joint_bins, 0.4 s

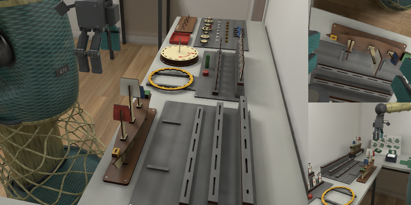R joints 155 41 51 122 -46 -79 42, 530 -147 293, 0 0 -100, -30 95 0, 112. Torso joints 486. Base. Camera 960 -615 591, -43 71 -56, 86 52 -1

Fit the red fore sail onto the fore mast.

done
